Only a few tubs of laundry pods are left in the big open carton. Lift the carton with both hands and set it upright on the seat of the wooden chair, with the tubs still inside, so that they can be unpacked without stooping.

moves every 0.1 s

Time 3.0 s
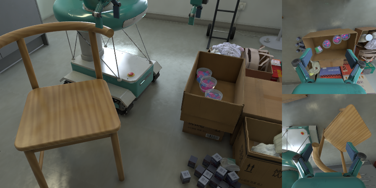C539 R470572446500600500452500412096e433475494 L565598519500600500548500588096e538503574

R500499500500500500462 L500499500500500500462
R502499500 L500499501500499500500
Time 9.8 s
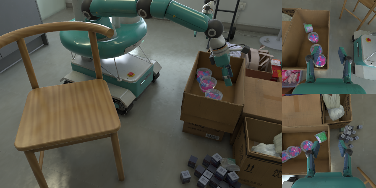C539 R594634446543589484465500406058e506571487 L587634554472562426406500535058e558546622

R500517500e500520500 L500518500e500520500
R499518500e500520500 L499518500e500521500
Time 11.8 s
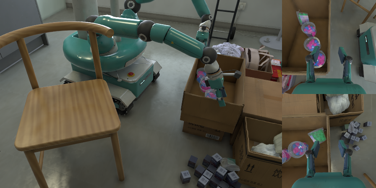C539 R594664446543589484465500406058e506597487 L587662554472562426407500536058e560572622

R500528501 L500526500
R500520500 L500519500
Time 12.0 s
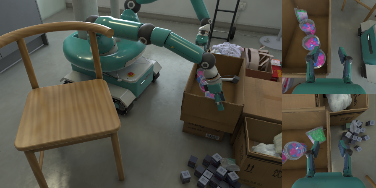C539 R595670446543589484465500406058e507601487 L587668554472562426407500536058e562577621

R500512500 L500511500
R500505500 L500504501
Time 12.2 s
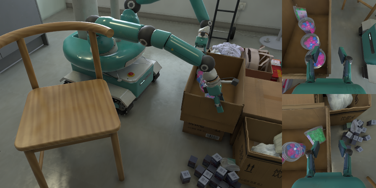C539 R595672446543589484465500406058e507603487 L587670554472562426407500535058e563579621

L500501501
L500499500
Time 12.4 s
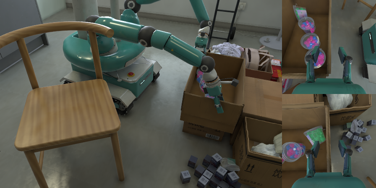C539 R595673446543589484465500406058e507604487 L587670554472562426406500535058e563579621

hold
hold
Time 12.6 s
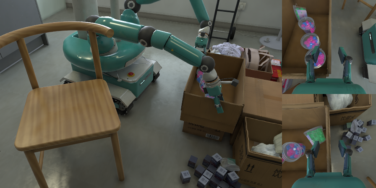C539 R595673446543589484465500406058e507604487 L587670554472562426406500535058e563579621

hold
R500498501500500500460 L500498500500500500460
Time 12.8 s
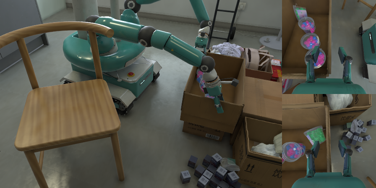C539 R595672446543589484465500406058e507604487 L587670554472562426406500535058e563579621

R500498501500500500460 L500498500500500500460
R500499500500500500460 L500498500500500500460
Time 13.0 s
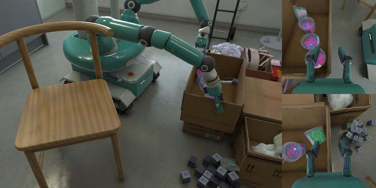C539 R595672446543589484465500406058e507603487 L587670554472562426406500535057e563579621

hold
R499499500500500500460 L499499500500500500460
